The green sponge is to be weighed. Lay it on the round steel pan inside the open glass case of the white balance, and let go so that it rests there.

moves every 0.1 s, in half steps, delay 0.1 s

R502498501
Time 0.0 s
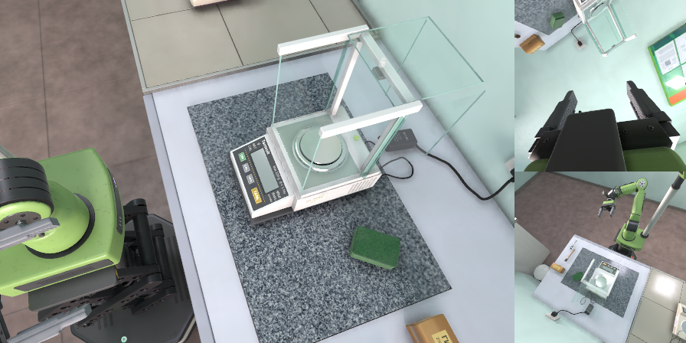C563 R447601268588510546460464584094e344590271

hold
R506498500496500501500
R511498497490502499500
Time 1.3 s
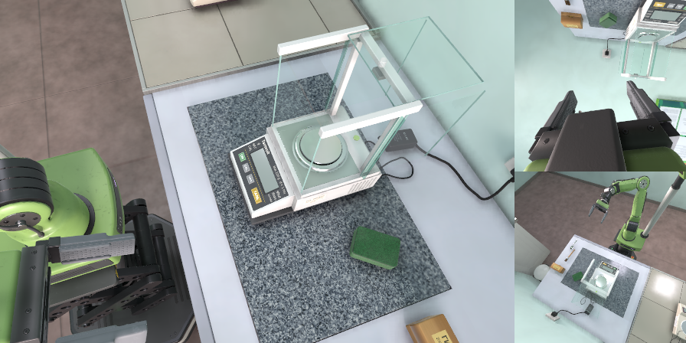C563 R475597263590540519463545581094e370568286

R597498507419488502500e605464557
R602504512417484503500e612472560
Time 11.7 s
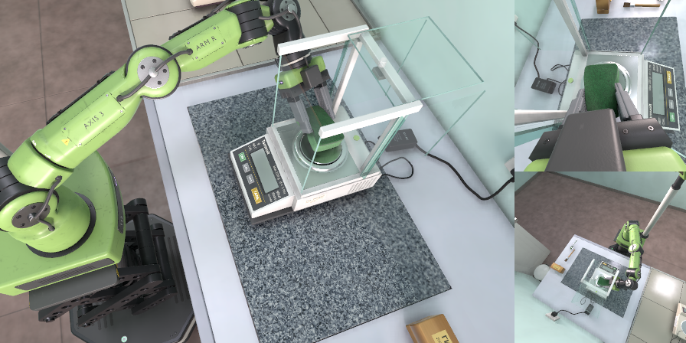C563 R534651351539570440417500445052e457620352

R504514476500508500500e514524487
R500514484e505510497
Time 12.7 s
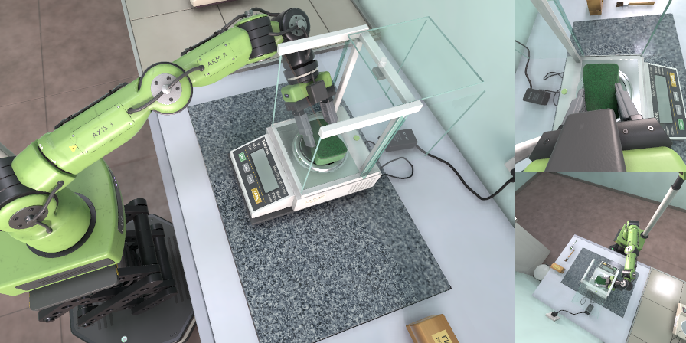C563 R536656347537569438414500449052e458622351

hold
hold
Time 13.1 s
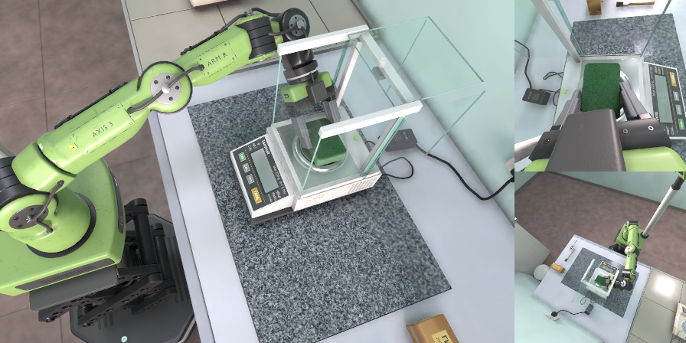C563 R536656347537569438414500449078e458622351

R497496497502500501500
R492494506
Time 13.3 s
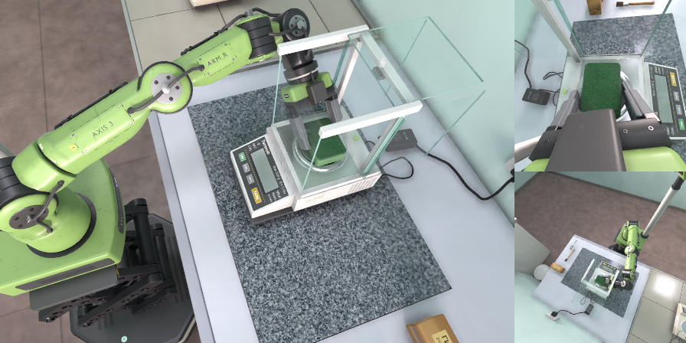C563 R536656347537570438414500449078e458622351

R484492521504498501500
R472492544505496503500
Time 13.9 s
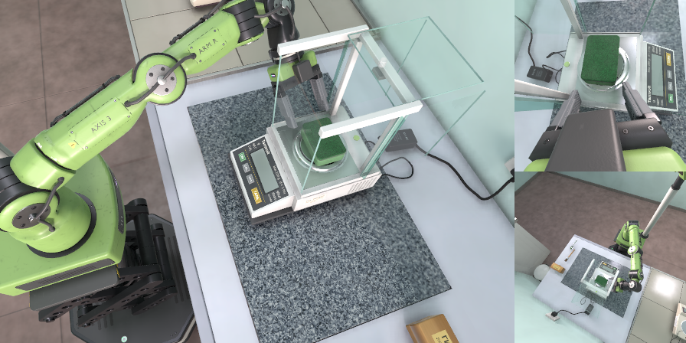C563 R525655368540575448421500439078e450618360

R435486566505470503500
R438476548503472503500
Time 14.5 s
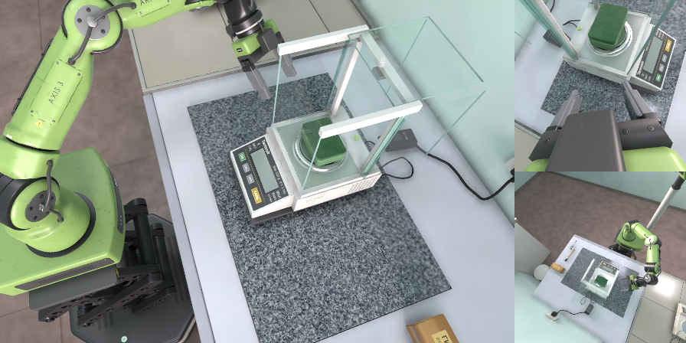C563 R512649379549577459436501423078e428602368

hold
hold
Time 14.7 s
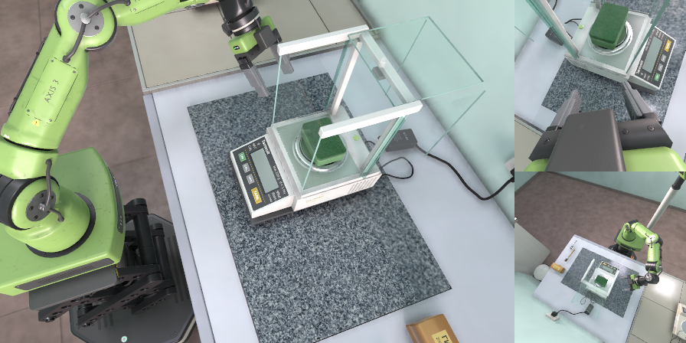C563 R511649380550577460437500423078e428602368

hold
R497496497
hold
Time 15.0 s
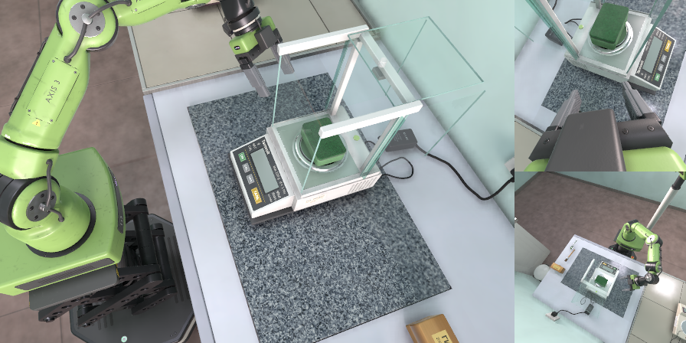C563 R511649380549577460436500423078e428602368

hold
hold
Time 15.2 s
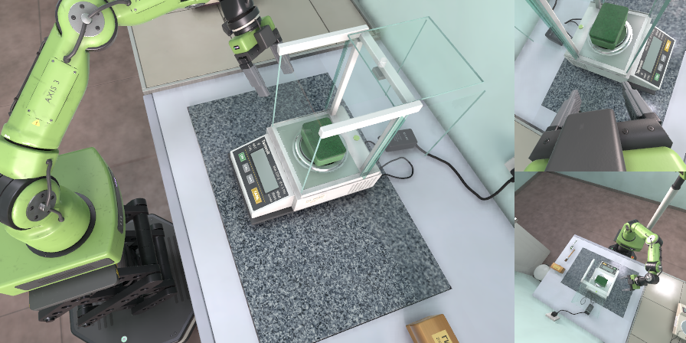C563 R511649380549577460436500423078e428602368

hold
hold
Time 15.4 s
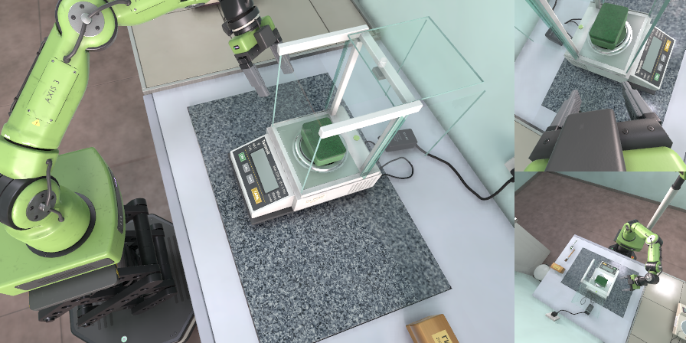C563 R511649380549577460436500423078e428602368

hold
hold
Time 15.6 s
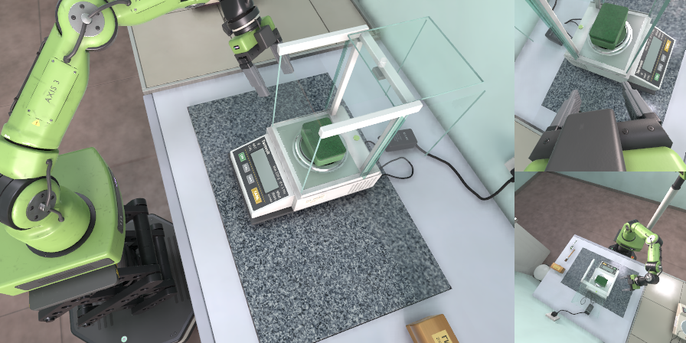C563 R511649380549577460436500423078e428602368

hold
hold
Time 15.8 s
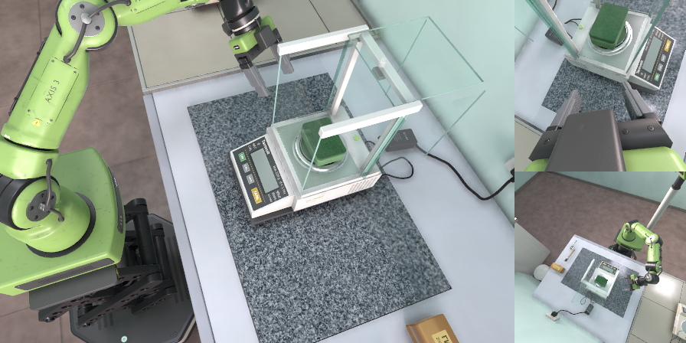C563 R511649380549577460436500423078e428602368

done
